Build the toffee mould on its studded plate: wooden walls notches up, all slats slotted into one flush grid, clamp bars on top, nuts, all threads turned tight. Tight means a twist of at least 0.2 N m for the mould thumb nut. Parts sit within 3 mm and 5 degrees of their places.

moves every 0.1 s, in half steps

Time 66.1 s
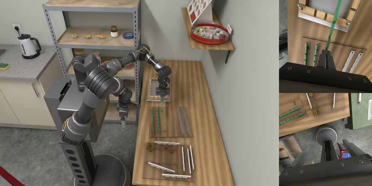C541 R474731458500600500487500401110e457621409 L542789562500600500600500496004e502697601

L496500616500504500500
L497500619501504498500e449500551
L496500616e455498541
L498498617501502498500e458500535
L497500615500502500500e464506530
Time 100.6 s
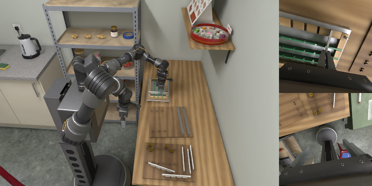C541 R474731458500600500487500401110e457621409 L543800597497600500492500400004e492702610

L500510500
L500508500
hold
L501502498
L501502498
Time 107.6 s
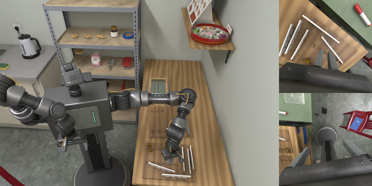C541 R407731404500600500402500481110e357621404 L540787415500600500404500472015e566701470

B500500446
B500500451
B500500459
B500500466
B500500474
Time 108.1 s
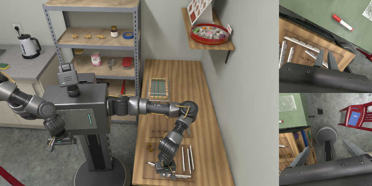C541 R396731405500600500400500496110e345621413 L529787395500600500401500487015e563701444

R502500501 L501500503 B500500482
B500500489
L502500504500498500500
L502498501
hold
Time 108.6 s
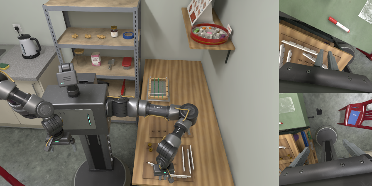C541 R394731405500600500400500499110e343621415 L527787392500600500401500489015e561701438

hold
hold
L520500491
L542500481497502501500
L567502473496502502500
L581502469493504503500
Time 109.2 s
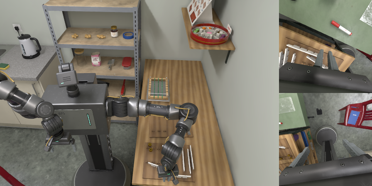C541 R394732405500600500400500499110e343621415 L533787390499600499401499489015e562702441

L596504468493506500500
L602506473492506498500
L609510481495506497500
L611510489498506496500
L612506504500508496500
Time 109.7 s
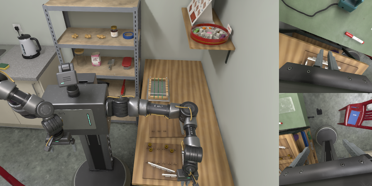C541 R394731405500600500400500499110e343621415 L561789383499600495400498494015e563704445

L610502514499508495500
L605500535499508495500
L597500553500508496500
L579498575500508496500
L558498590500508496500
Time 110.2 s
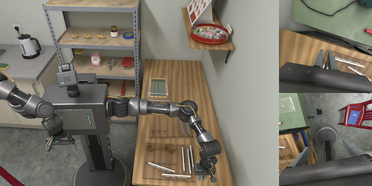C541 R394732405500600500400500499110e343621415 L586789394501600494400501502015e564706452

L534498604501506498500
L513498610503506499500
L492500612504504500500e494514599
L476502607508504502500e491496590
L465508593508502502500e488486579
